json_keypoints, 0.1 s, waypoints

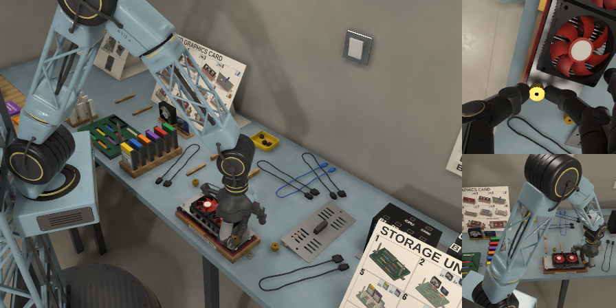R 524 -256 70, 1 -1 -100, 74 67 0, 15, tips 0 -23 175, 30 95 177, 0 15 177, -30 96 175. Base. Camera 275 -1038 983, 23 76 -61, 96 -28 0
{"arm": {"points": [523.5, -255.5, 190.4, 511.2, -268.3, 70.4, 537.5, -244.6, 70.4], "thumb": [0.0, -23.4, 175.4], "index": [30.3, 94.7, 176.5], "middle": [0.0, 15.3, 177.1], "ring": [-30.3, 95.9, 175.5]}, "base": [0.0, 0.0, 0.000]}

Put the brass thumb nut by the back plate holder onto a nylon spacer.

{"arm": {"points": [526.1, -256.3, 189.0, 516.0, -259.9, 69.0, 537.1, -255.0, 69.1], "thumb": [0.0, -17.1, 173.0], "index": [30.3, 95.4, 175.9], "middle": [0.0, 5.8, 173.5], "ring": [-30.3, 95.8, 175.5]}, "base": [0.2, 0.0, 0.001]}
